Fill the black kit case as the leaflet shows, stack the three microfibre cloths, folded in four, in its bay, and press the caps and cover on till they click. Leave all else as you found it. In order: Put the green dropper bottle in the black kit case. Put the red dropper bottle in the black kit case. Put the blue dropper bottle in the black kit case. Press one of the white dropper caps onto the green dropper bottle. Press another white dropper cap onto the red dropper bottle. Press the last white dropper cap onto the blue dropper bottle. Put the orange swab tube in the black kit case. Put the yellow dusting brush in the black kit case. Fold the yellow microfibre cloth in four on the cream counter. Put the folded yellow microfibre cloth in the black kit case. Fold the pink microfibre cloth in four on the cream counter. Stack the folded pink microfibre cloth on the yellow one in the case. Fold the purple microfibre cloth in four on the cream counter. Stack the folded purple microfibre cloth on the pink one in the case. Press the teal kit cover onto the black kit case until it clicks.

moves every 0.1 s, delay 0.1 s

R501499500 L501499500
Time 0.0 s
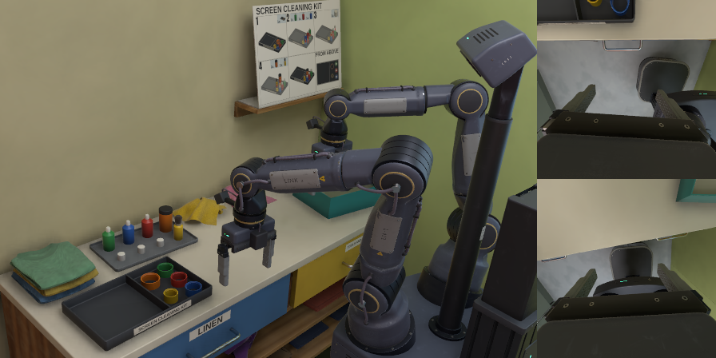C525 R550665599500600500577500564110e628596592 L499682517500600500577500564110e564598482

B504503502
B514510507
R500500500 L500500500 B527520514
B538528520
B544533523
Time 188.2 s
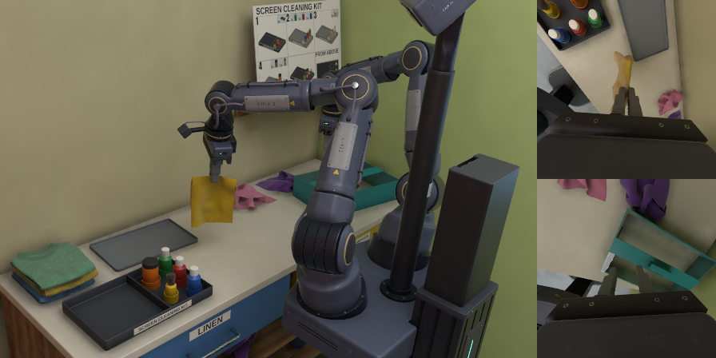C525 R560670675500600500541500591034e605580619 L472658585492598520467479592005e553588560

L470498467506492502500e480491491
L471498468506492502500
L470499468506491503500
L470499468506491504500
L470500467506492504500
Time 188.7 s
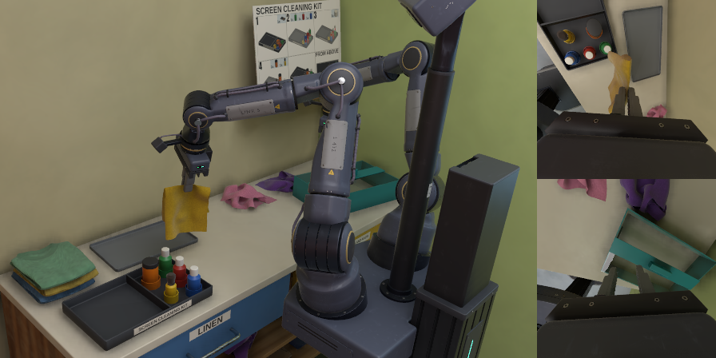C525 R560670675500600500541500591034e606580619 L457658569484594529455467583005e542583553

L470500466507492505500e477492486
L470501467507492505500e476493485
L471502468507492505500e476493483
L471503468507492505500e475494480
L471504467507492505500e475494478
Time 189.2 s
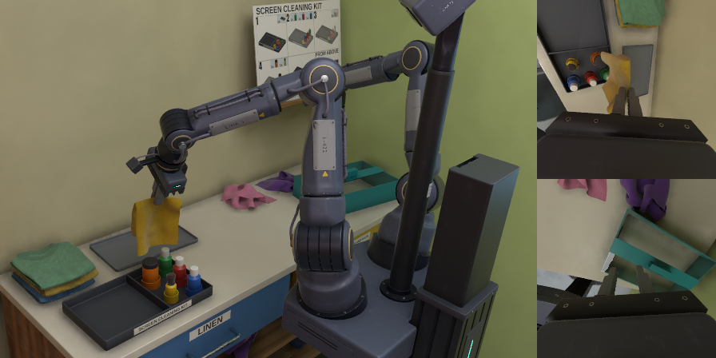C525 R560670675500600500541500591034e605580619 L441659551472588537447453571005e529579544

L472504469507492505500e475495477
L472508469507492505500e474496474
L473514469506493505500e472499472
L475522471505494505500e470501471
L479527476505495505500e470503473
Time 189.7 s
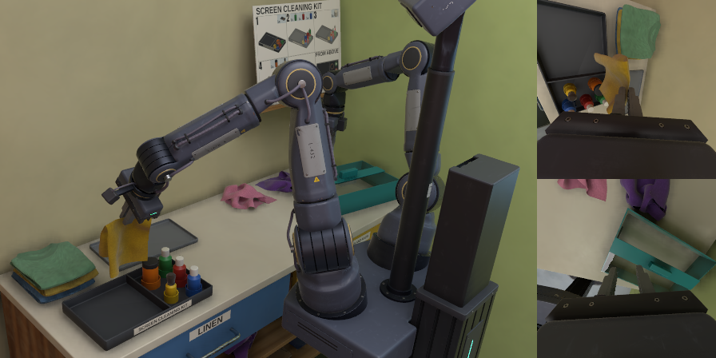C525 R560670675500600500541500591034e605580619 L427666536459581543444441558005e515578529

L487530484504496504500e473505481
L495529492502498503500e478506490
L499522497501499502500e484506496
L501514499e490504500
L501506499e495503501
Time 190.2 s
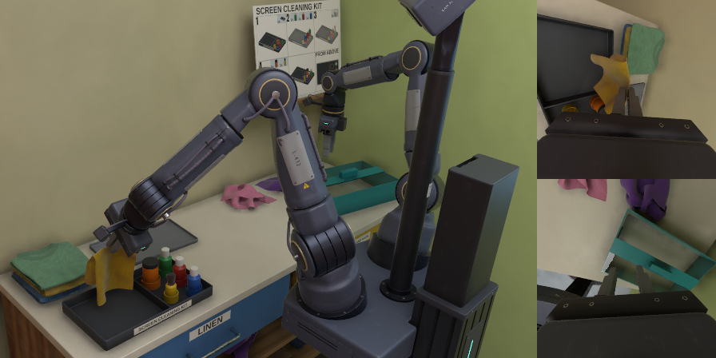C525 R560670675500600500541500591034e605580619 L423678531454577544444436553005e505580524

Le498501501
L501499500
hold
hold
hold
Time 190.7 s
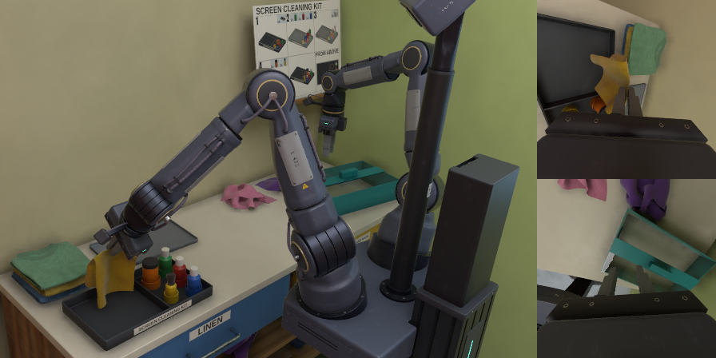C525 R560670675500600500541500591034e605580619 L423679531454577544444436553005e504580524

L501499500
L501499501
hold
hold
hold
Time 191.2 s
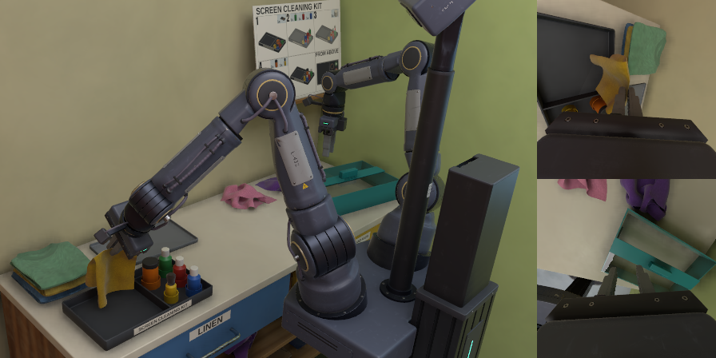C525 R560670675500600500541500591034e605580619 L423679532454577544444436553005e505580524

hold
L497498502
L492498504
L486498508
L483499511
L484500511501500501500
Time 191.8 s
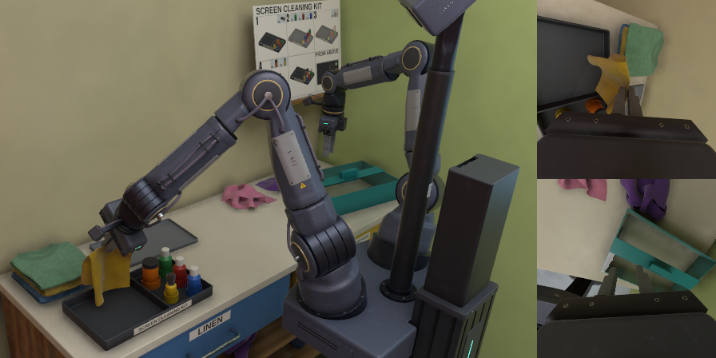C525 R560670675500600500541500591034e605580619 L418679535454577544444436553005e501582528

L489502507
L496504502
L502505498
L507506493
L510506490e500500498
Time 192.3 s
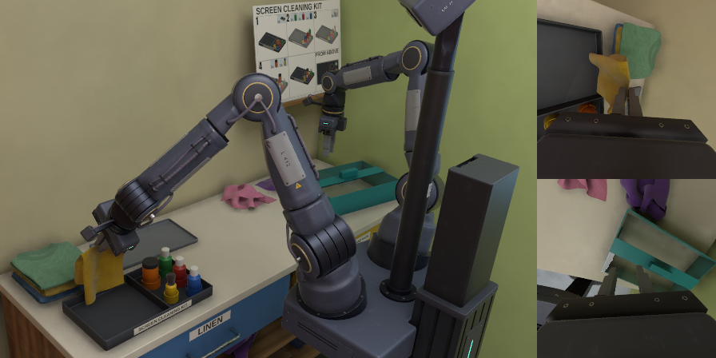C525 R560670675500600500541500591034e606580619 L416681536453576545445435553005e498584528

L512506488
L514506487
L515507485
L515508485
L515511486
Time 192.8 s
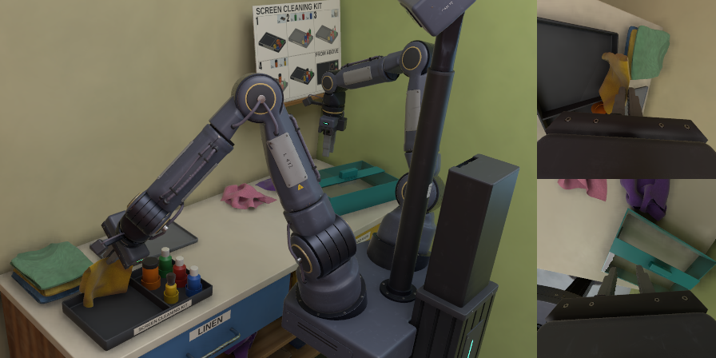C525 R560670675500600500541500591034e606580619 L423685529453576545445435553005e499583524

L514512486
L514514485
L514515486
L514517487
L513518487
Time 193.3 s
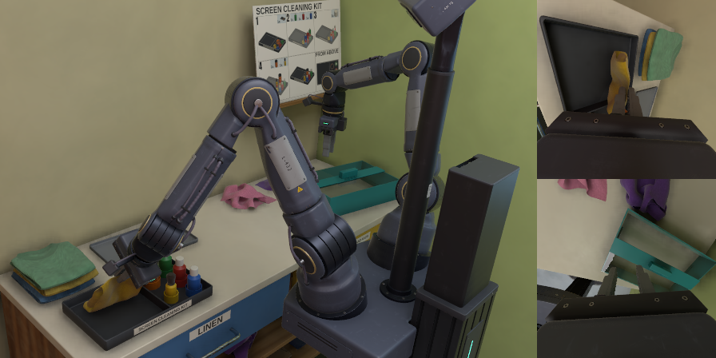C525 R560670675500600500541500591034e605580619 L430693522453576545445435553005e496585521

L511519488e483510504
L510519490
L510519491
L509518492
L507517493
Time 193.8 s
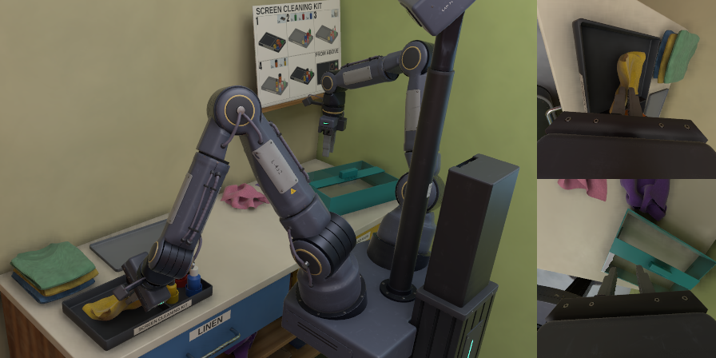C525 R560670675500600500541500591034e605580619 L435703517453576545445435553005e487591521

L506516494
L505512495
L504509496
L502505498
hold
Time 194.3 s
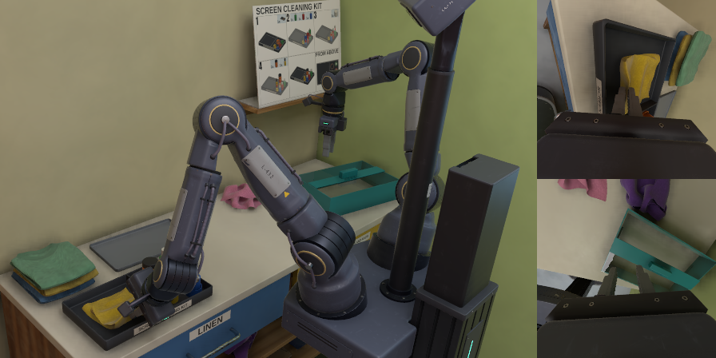C525 R560670675500600500541500591034e605580619 L437709515453576545445435553005e481596522

hold
hold
L501499500500500500511
hold
hold
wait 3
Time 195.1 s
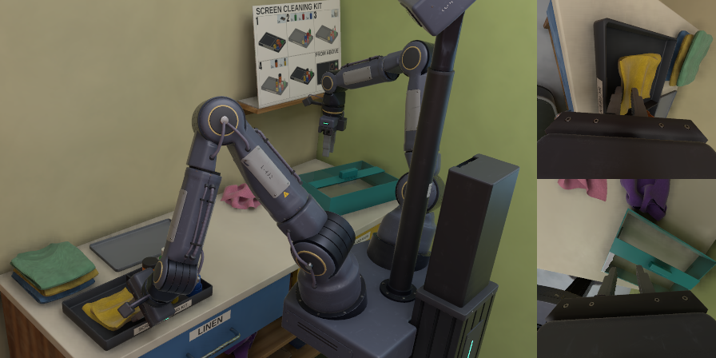C525 R560670675500600500541500591034e605580619 L437709515453576545445435553016e481596522

hold
L502499499
L503498498
L505496495
L506493494
L507489493
L507485493499501499508
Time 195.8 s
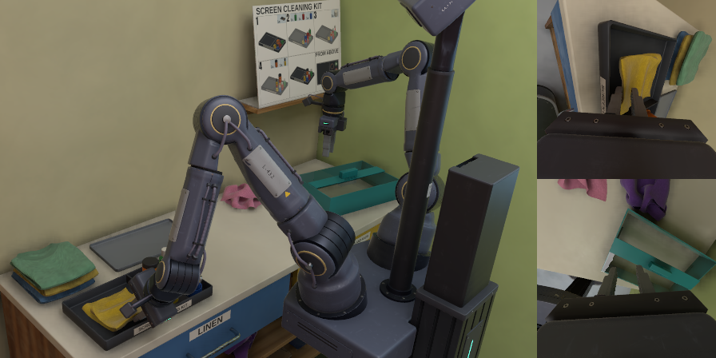C525 R560670675500600500541500591034e605580619 L439707513453576545445435553016e483593520

L507480494497503497500e522482497
L507475496495505495500e529479499
L506471498492507493500e534478502
L504469500490509492500e534481508
L503470503489509491500
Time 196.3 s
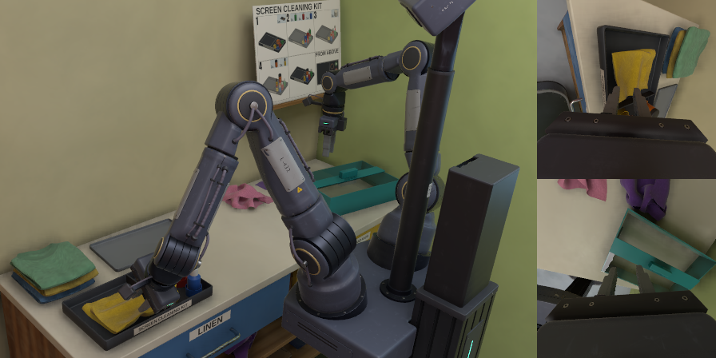C525 R560670675500600500542500591034e605580619 L442695511464584541445445563024e499583520

L503475504490507492500
L502482504493505495500
L502488502495504496500
L502494501
hold
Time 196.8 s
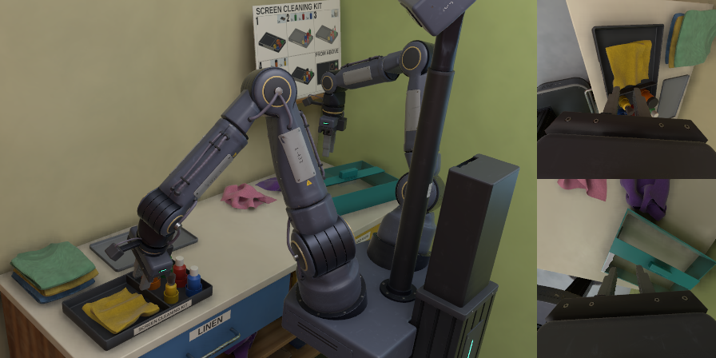C525 R560670675500600500541500591034e605580619 L443685513477592532447461575024e505581529

hold
L501498501499501500506
L502495502498503500500
L503491505496506499500
L505488508494509498500
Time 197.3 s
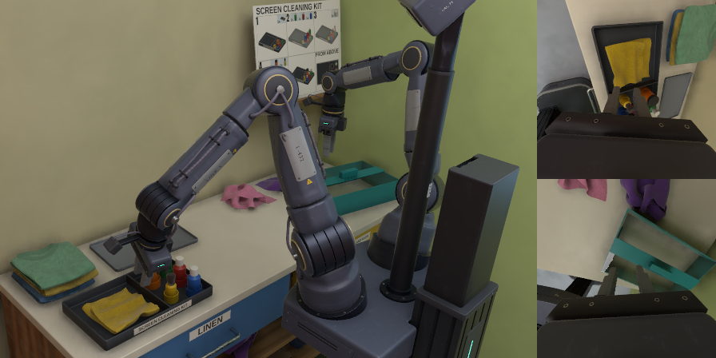C525 R560670675500600500541500591034e605580619 L443683514479593530450464578030e507581531

L506485510493512498500
L506484512492513498500
L507484512491513497500
L507484512491514497500
L507485512491514497500
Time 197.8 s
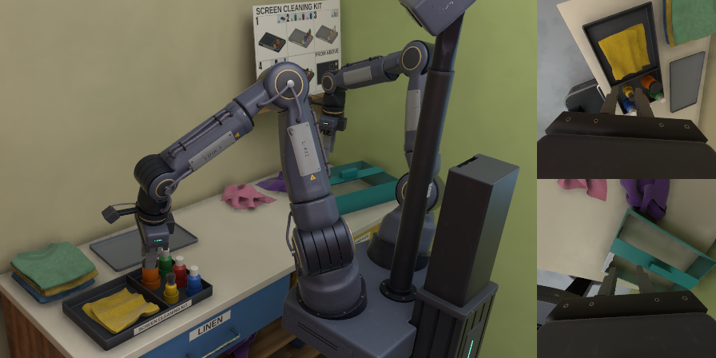C525 R560670675500600500541500591034e605580619 L446676520490598519468479592030e513581540

L508485512492513497500
L508486513492513497500
L508486513491514497500
L508487512491514497500e512505517
L509488512492514498500e513504515
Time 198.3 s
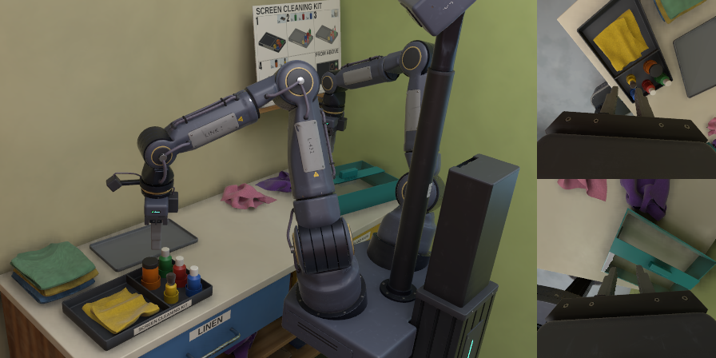C525 R560670675500600500541500591034e605580619 L450668527498600505491495599030e520583549

L509489512496514501500
L509489513500514504500
L510489513503515505500
L510489513504515505500
L510489513504515505500
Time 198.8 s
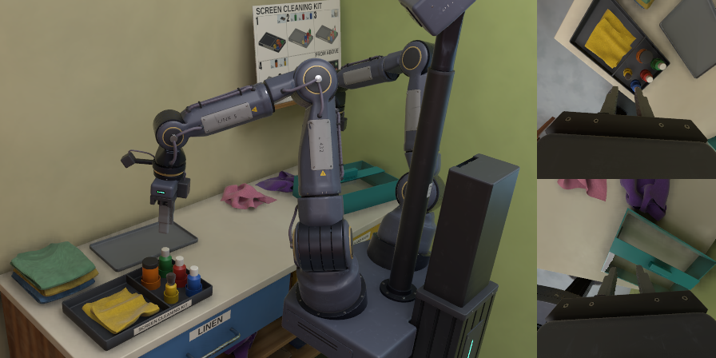C525 R560670675500600500541500591034e605580619 L454663534493600505518496598030e531580547

L510489513503515506500
L511489514503515506500
L511490514504514506500
L512490514504515505500
L512490514503515505500
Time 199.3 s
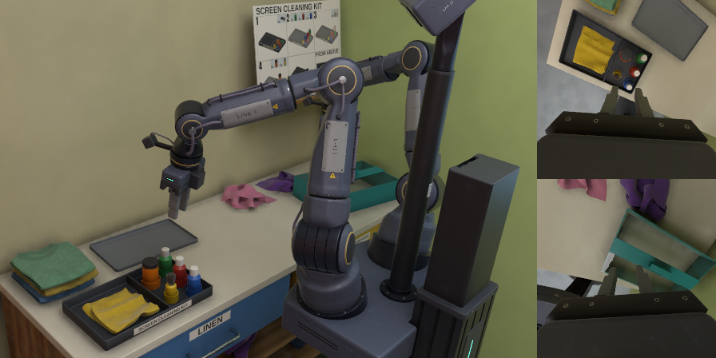C525 R560670675500600500541500591034e605580619 L459657542485598514544494589030e543577539

L511491514503515506500
L511492514504515506500
L512492513504515506500
L512492513503514505500
L512493514503515505500
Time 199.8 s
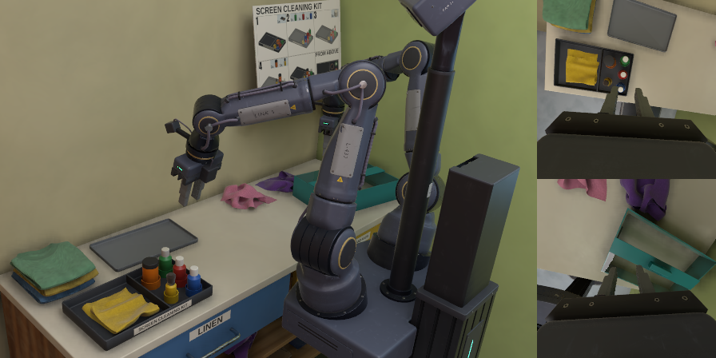C525 R560670675500600500541500591034e605580619 L465653550480595524567496574030e552576532

R500499499500500500497 L512494513504515505500
R497499499500499501500 L513494513504515506500
R493500500501498501500 L513495512504514506500
R486502501501497502500 L512496512505514505500
R478503502501495502500 L512497512506514504500
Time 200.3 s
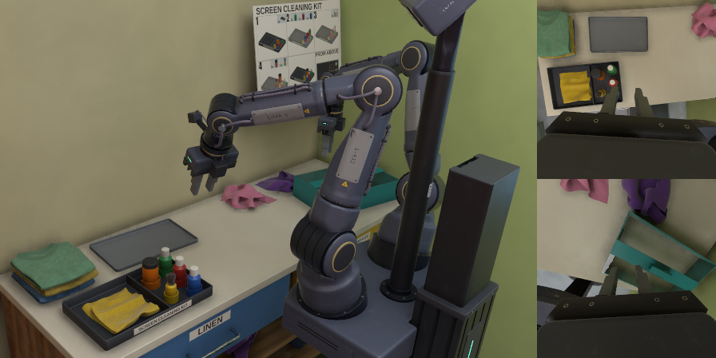C525 R557671675499600501539500592031e604580620 L471650557478591536585499553030e558575523

R473505502501493503500 L512497511508513503500
R471508502501492504500 L512497512510513502500e499499480
R472510502502492504500 L513497511511512501500e498499486
R471510503502492504500 L513497512511512502500e498499491
R472511502501492504500 L513497512511512502500e497499494
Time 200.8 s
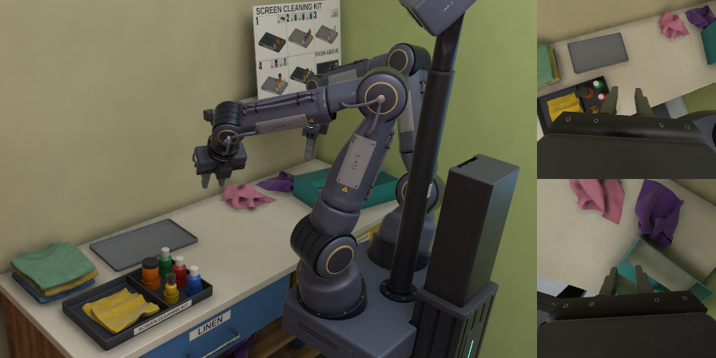C525 R542675676493600502526500597031e596584624 L478649564485582555595496532030e558575514

R474513502501492505500 L513498512511513502500e495499496
R476514501501492504500 L513498511511513502500e493499497
R477514501501493504500 L513498511510512502500e492498497
R478517501501493504500 L513498511510512501500e490498497
R479520501501493503500 L513498511511512501500e487498498
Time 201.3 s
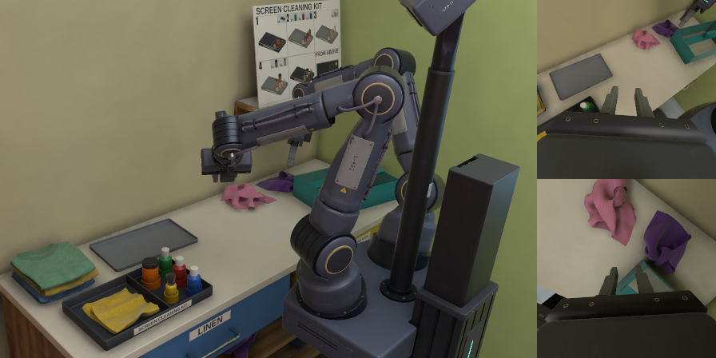C525 R529683677486599502513500599031e588588630 L484648571497570572600495509030e555574513

R479522500501493503500 L513498511511513502500e486498498
R480523500500494504500 L513498510511512502500e485497498
R484523500500494503500 L512499509510511501500e484498499
R487520501501495502500 L510499508508509501500e485498500
R491514500501496502500 L508499505506507501500e488499498
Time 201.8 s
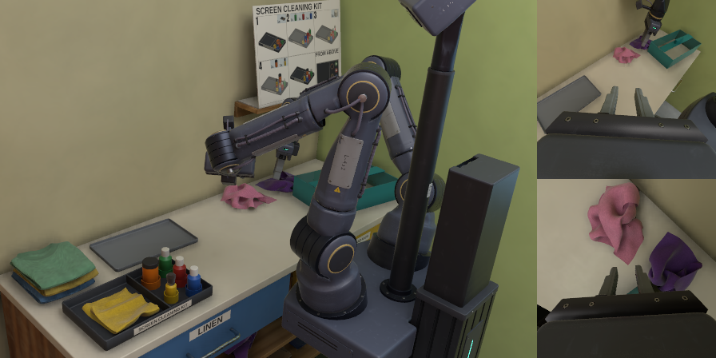C525 R519695678481598500501500600031e581596635 L490648577511556582599499488030e547573512

R495508499500498502500 L506499503504504501500
R498503499
L501500499500501500500
L500500499
R501499499
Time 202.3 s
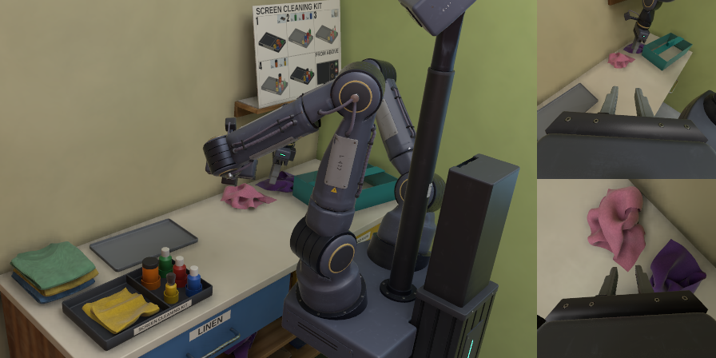C525 R517698678479598500499500600031e580597637 L491648578514553584599500483030e545573511

L501499499
hold
hold
R501499500
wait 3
R502508500500500499497
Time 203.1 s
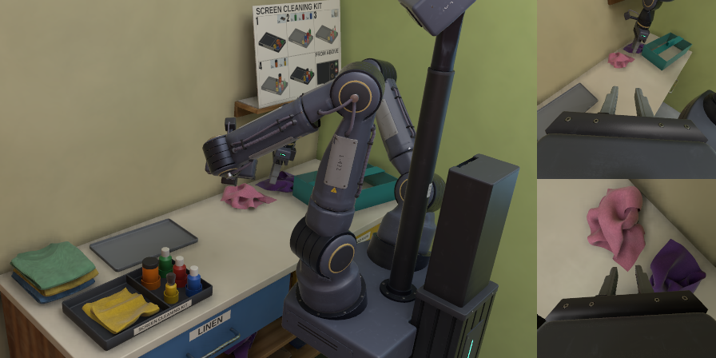C525 R517698678479598500499500600031e580597637 L491648578514553584599500483030e545573511

R503517500500501497497
R503524500500501496500
R500526500500501496500
R498525500500501497500
R496520499501500498500
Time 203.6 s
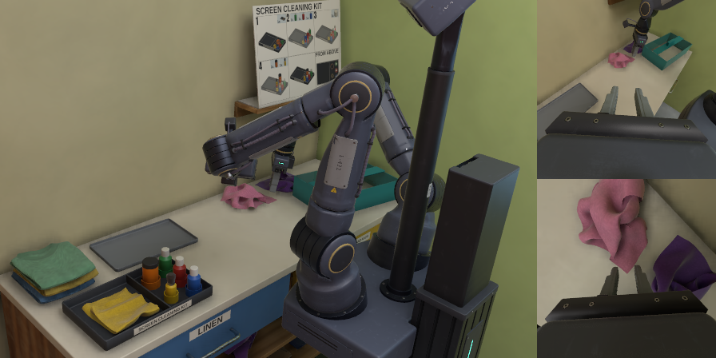C525 R518708678485599500501500600028e574603639 L491648578514553584599500483030e545573511

R495515499501500499500
R496510499
R498506500
R499504499
hold
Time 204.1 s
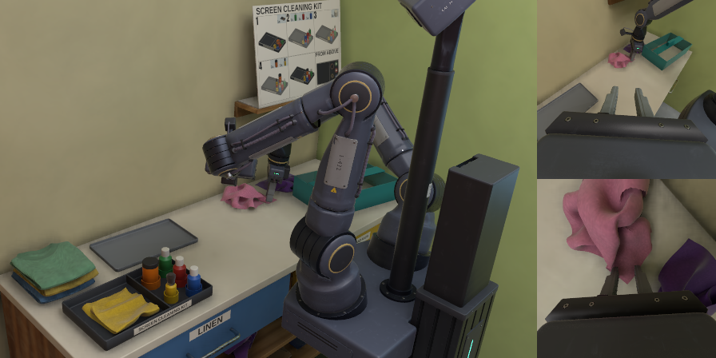C525 R516715678486599500501500600028e571606640 L491648578514553584599500483030e546573511

R500502499500500500495
hold
hold
hold
hold
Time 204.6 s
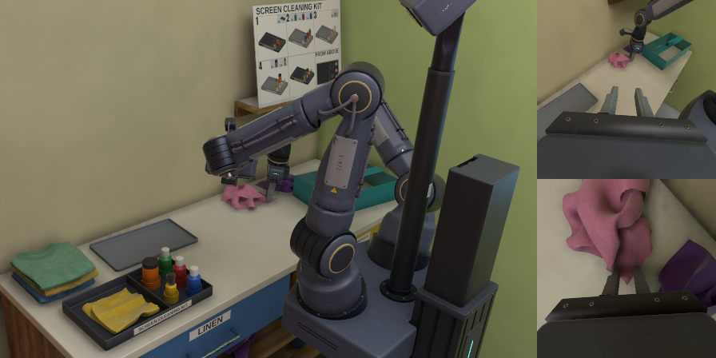C525 R516715678486599501501500600023e571606640 L491648578514553584599500483030e545573511

hold
R501502499500500500494
hold
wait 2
R501501499500500500494
hold
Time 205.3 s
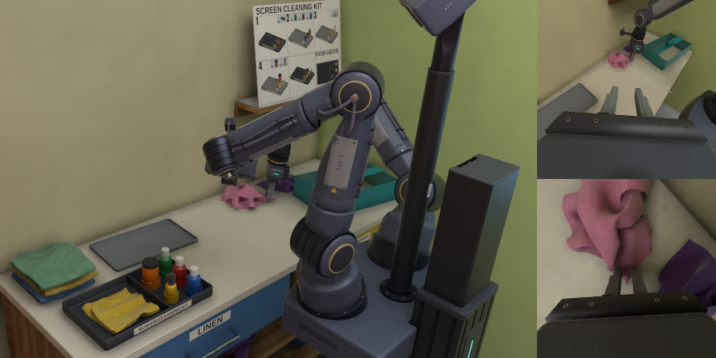C525 R516715678486599501501500600012e570606640 L491648578514553584599500483030e545573511

hold
hold
R501501499500500500494
R501501499500500500494
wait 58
R501498500
R501496499
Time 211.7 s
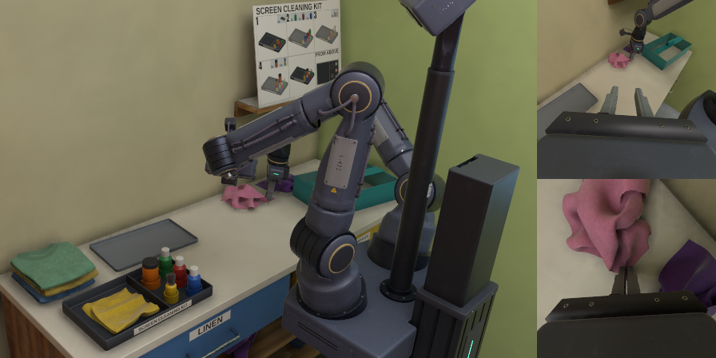C525 R516715678487599501501500600002e571606640 L491648578514553584599500483030e545573511

R501492497500500501495
R501489494
R500481489500501501500
R500474484500501501500
R501467481500502501500
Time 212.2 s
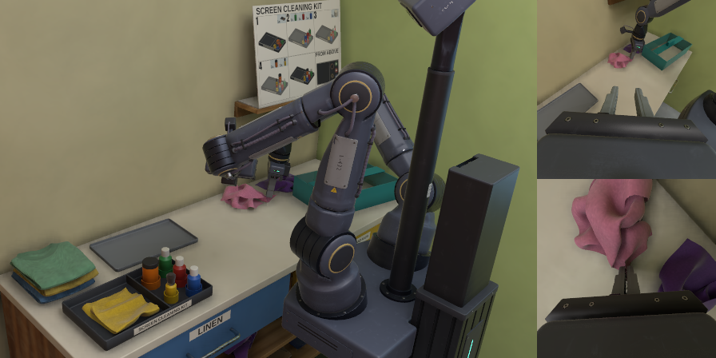C525 R515709675485599501502500600002e574600636 L491648578514553584599500483030e546573511

R501463478500503501500
R501463477500504501500
R500462476500504501500
R500461477500504500500
R500462478500504500500
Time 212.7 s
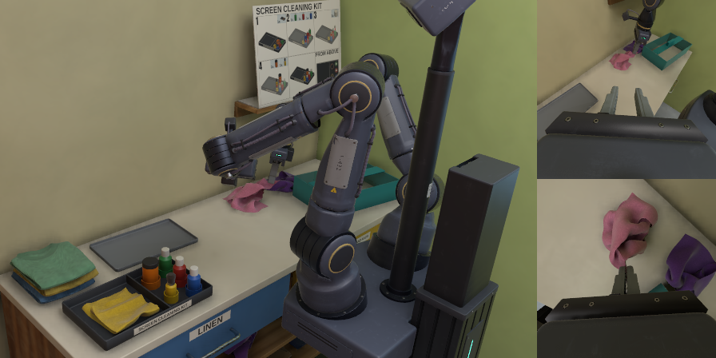C525 R516690664483599502508499600002e582588625 L491648578514553584599500483030e545573511

R501462478499504500500
R501461478500505500500
R500462478500505500500
R500462478500505500500
R501461479500506500500
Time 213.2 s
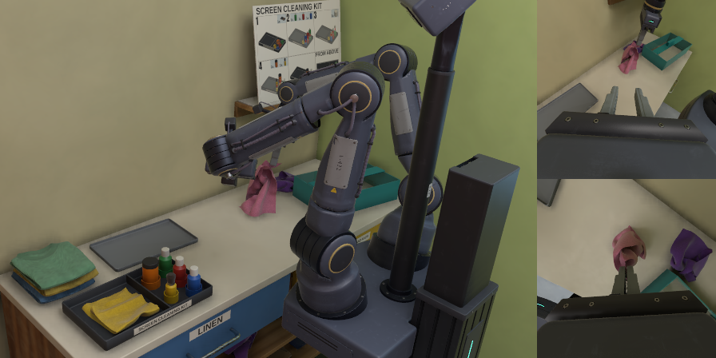C525 R516670652483599503516500599002e590581616 L491648578514553584599500483030e545573511

R501460479500506500500
R500460480500506500500
R500460482500505500500
R500460483500505500500
R500460483499505500500
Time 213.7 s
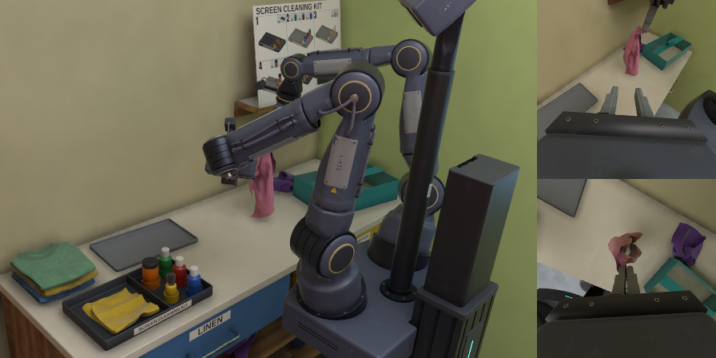C525 R516649642484599505527499596002e598577610 L491648578514553584599500483030e545573511

R500460484499506500500
R500458485500506500500
R499458485500505500500
R499459486500505500500
R499461488500505500500e494498492
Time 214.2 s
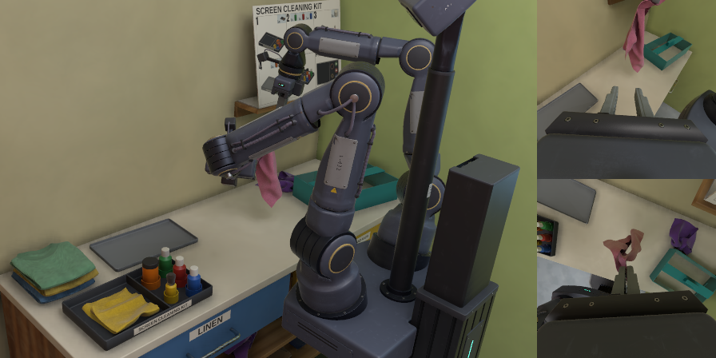C525 R516627634484599506536500593002e599576606 L491648578514553584599500483030e545573511

R500467491500504500500e493499492
R500477493500503500500
R501486496
R501493498
hold
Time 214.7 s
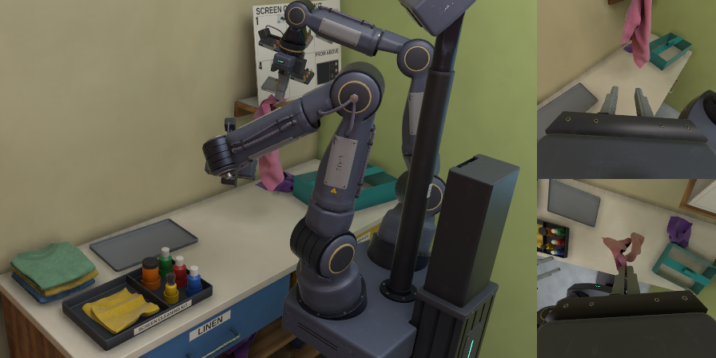C525 R515614631485599507541500591002e597576604 L491648578514553584599500483030e545573511

hold
hold
hold
hold
hold
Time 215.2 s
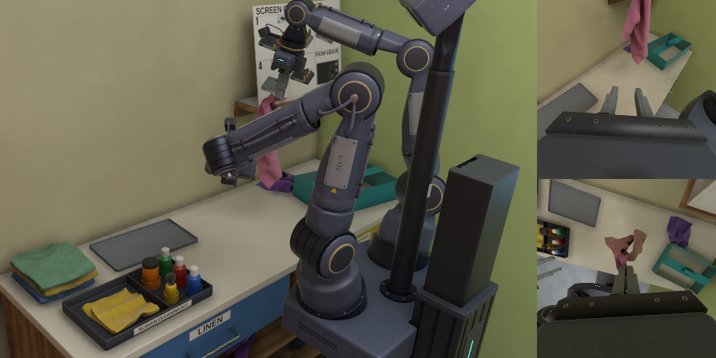C525 R515614631485599507541500591002e596576604 L491648578514553584599500483030e545573511

hold
hold
hold
hold
hold
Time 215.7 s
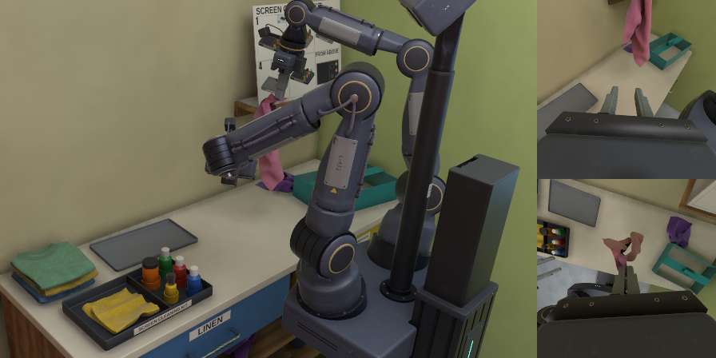C525 R515614631485599507541500591002e597576604 L491648578514553584599500483030e545573511

hold
hold
hold
hold
hold
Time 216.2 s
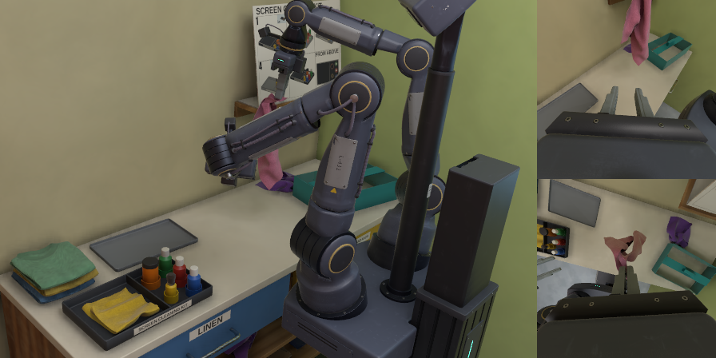C525 R515614631485599507541500591002e597576604 L491648578514553584599500483030e545573511

hold
hold
hold
hold
hold
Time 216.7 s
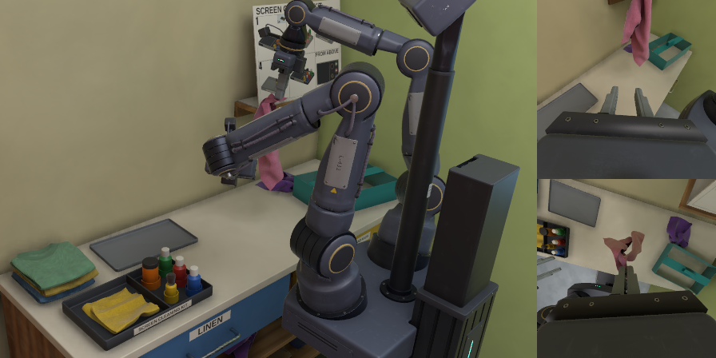C525 R515614631485599507541500591002e597576604 L491648578514553584599500483030e545573511

hold
hold
hold
hold
hold
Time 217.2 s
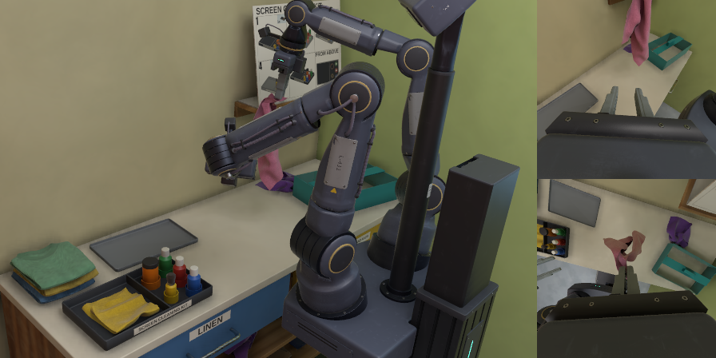C525 R515614631485599507541500591002e597576604 L491648578514553584599500483030e545573511

hold
hold
hold
hold
hold
